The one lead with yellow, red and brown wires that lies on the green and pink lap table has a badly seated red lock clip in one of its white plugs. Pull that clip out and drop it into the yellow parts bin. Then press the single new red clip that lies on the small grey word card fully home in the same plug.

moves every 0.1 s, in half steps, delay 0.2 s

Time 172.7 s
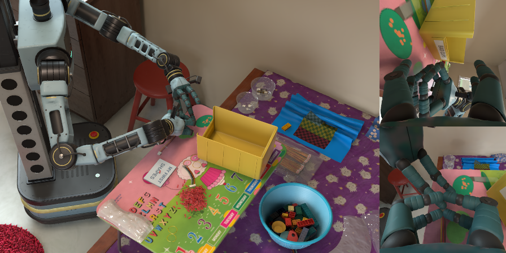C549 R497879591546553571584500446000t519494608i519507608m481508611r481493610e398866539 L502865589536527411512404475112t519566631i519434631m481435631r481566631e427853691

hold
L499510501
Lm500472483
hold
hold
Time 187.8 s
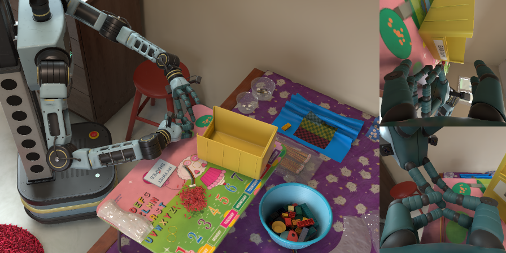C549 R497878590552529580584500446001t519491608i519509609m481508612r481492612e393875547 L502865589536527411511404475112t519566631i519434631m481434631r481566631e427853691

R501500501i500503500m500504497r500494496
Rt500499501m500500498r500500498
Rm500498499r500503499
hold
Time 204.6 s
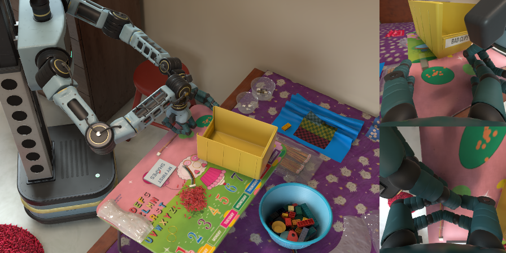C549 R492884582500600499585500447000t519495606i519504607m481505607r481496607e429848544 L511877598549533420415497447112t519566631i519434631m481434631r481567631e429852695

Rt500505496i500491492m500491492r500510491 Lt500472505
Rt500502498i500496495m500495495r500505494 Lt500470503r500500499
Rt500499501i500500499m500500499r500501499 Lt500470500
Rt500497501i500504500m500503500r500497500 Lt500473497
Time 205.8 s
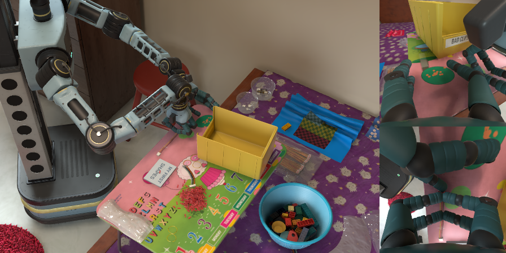C549 R492884582500600499585500447000t519494608i519507607m481507607r481494607e429848544 L511877598549533420415497447064t519514631i519434631m481434631r481567631e429852695

Rr500500498
Rt500498499i500502499m500502499r500498499
Rt500495501i500506501m500505501r500494501
Rt500493501i500508501m500507501r500491501
Rt500494501m500506501r500493501
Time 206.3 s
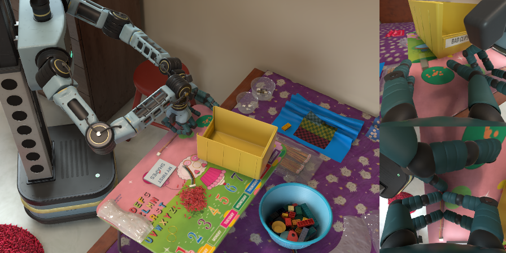C549 R492884582500600499585500447000t519492608i519508608m481509608r481492608e429848544 L511877598549533420415497447064t519514631i519434631m481434631r481567631e429852695

hold
hold
hold
Ri500499500m500499500r500501500
Ri500499500
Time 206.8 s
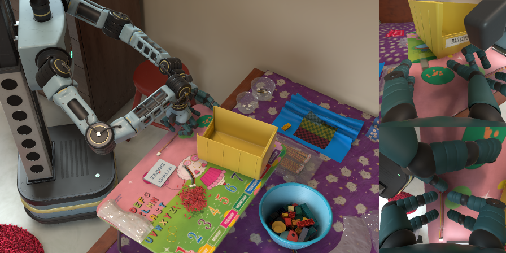C549 R492884582500600499585500447013t519485609i519514609m481515609r481486609e429848544 L511877598549533420415497447064t519514631i519434631m481434631r481567631e429852695

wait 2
R499502499
R497504497
R497504497
R497504500
R499504501
R499504501
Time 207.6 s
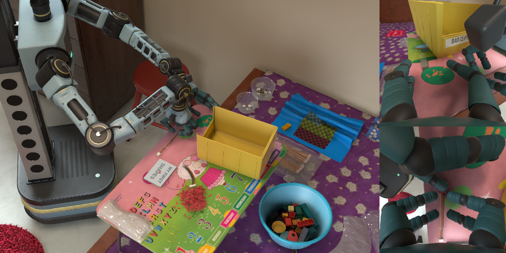C549 R492885582500600499585500447013t519485609i519514609m481514609r481486609e429848544 L511877598549533420415497447064t519514631i519434631m481434631r481567631e429852695

hold
hold
hold
Rt500505499i500495500m500495500r500505500
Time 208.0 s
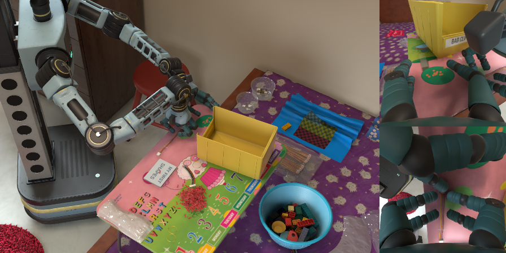C549 R492885582500600499585500447013t519485609i519514609m481514609r481486609e428848544 L511877598549533420415497447064t519514631i519434631m481434631r481567631e429852695

hold
Rt500505500r500505500
Rt500505500i500495500m500495500r500505500
Rt500505500i500495500m500495500r500505500
Rt500505500i500495500r500505500
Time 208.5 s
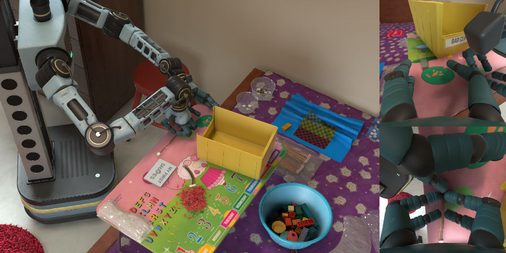C549 R492885582500600499585500447003t519491609i519509609m481509609r481491609e428848544 L511877598549533420415497447064t519514631i519434631m481434631r481567631e429852695

Rt500502498i500496497m500498498r500503498
Rt500507493i500489490m500491492r500509491
Rt500511488i500483482m500485485r500515484
Rt500513488i500481481m500484484r500516483
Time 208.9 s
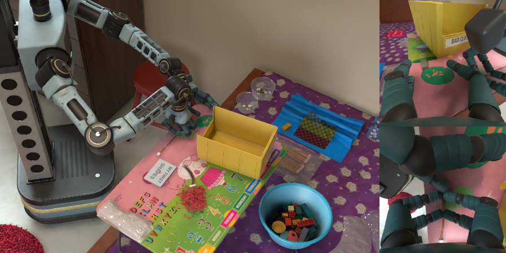C549 R492885582500600499585500447001t519491610i519508610m481507608r481494608e428848543 L511877598549533420415497447064t519514631i519434631m481434631r481567631e429852695

Rr500516485
hold
Ri500481480r500515486
hold
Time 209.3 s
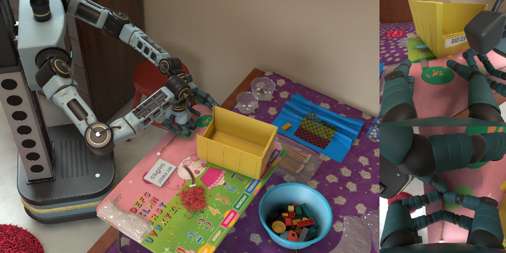C549 R492885582500600499585500447001t519492609i519508610m481505606r481496607e428848543 L511877598549533420415497447064t519514631i519434631m481434631r481567631e429852695

R500502500
hold
hold
R500504500
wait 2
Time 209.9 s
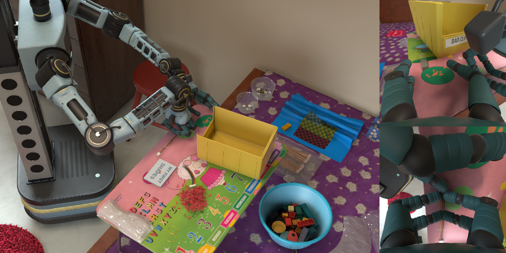C549 R492885582500600499585500447001t519492609i519508610m481505606r481496607e428848543 L511877598549533420415497447064t519514631i519434631m481434631r481567631e429852695

hold
hold
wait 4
Rt500512491i500480479m500485487
hold
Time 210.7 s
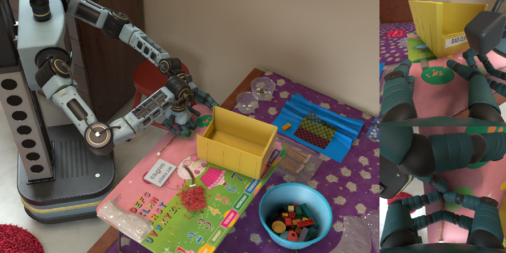C549 R492885582500600500585500447001t519492608i519508610m481505606r481496607e428848543 L511877598549533420415497447064t519514631i519434631m481434631r481567631e429852695

hold
R500436500e514458495
R500380500e523426492
R497380500e521428494 Lr500499501
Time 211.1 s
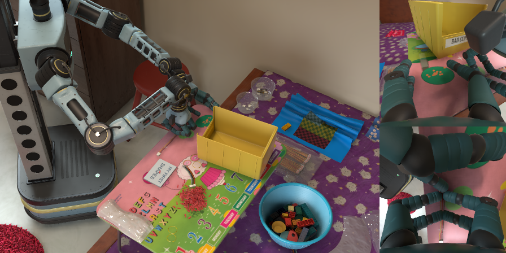C549 R492884582500600499585500447001t519492609i519508610m481505606r481496607e429847543 L511877598549533420415497447064t519514631i519434631m481434631r481567630e429852695

R496434501
R497480500
hold
hold
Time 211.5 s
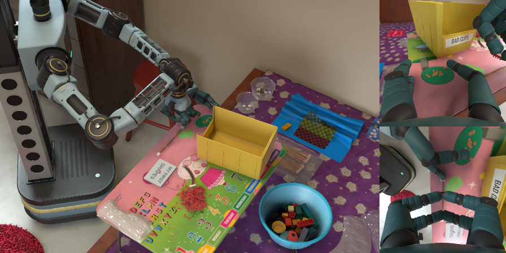C549 R492868582500600499585499447001t519492609i519508610m481505606r481496607e431838542 L511877598549533420415497447064t519514631i519434631m481434631r481567631e429851695

R518482487496498493500e506482500
R538466473491494484500e503474497
R563456456487490474500i500480477m500485486
R579458447486490470500
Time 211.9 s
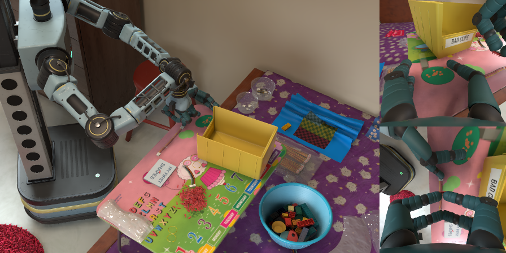C549 R495866580504600497585495448001t519492609i519508610m481505606r481496607e432835542 L511877598549533420415497447064t519514631i519434631m481434631r481567631e429852695

R593470441484492468500
R599484442484496471500
R593496447485498475500
R581500452487500477500
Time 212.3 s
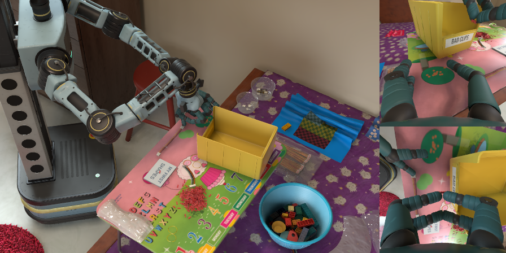C549 R510860570521597490586477454001t519491609i519508610m481505606r481496607e434833544 L511877598549533420415497447064t519514631i519434631m481434631r481567631e429851695

R564502463488500481500
R549502471491500484500
R529500484
R513500493
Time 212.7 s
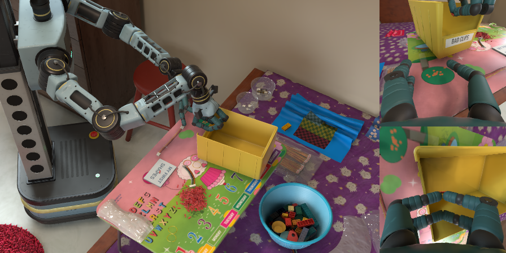C549 R523861562531594483583465456001t519491609i519508610m481505606r481496607e438833547 L511877598549533420415497447064t519514631i519434631m481434631r481567631e429851695

hold
hold
hold
Rt500506496i500488490m500492494r500508494
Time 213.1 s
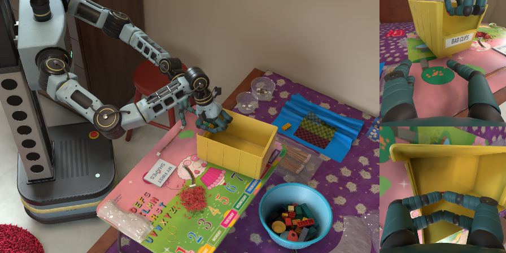C549 R525861561533593482582463456001t519491609i519508610m481505606r481496607e438833547 L511877598549533420415497447064t519514631i519434631m481434631r481567631e429851695

Rt500500501i500499500m500499500r500500501
Rt500498500i500502500m500502500r500498500
Rt500495500i500505500m500504499r500496499
Rt500493499i500508499m500507499r500493499
Rt500495500m500507501r500493501
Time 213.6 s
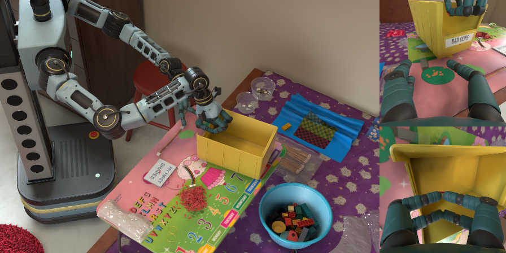C549 R525861561533593482582463456004t519490609i519510610m481507607r481493608e438833547 L511877598549533420415497447064t519514631i519434631m481434631r481567631e429851695

Ri500503500
Ri500501500m500503502r500496501
Rr500498501
Rm500501501
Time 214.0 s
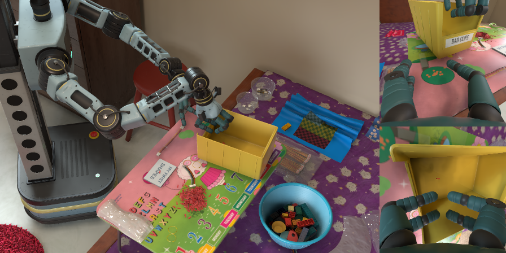C549 R525861561533593482582463456014t519485609i519515609m481514608r481487608e438833547 L511877598549533420415497447064t519514631i519434631m481434631r481567631e429851695

hold
hold
R474488507499492501500
R448476515496482504500
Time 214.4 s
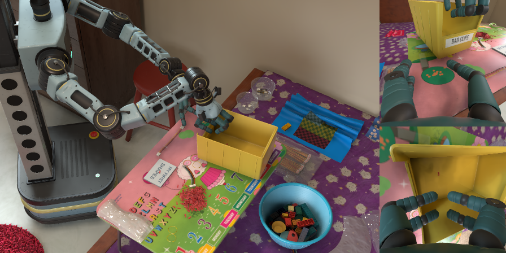C549 R525861561533593482582463456014t519485609i519515609m481514609r481485609e438833547 L511877598549533420415497447064t519514631i519434631m481434631r481567631e429851695

R417464519494470508500
R402462517492462512500
R401470504489450515500
R408482489487438518500
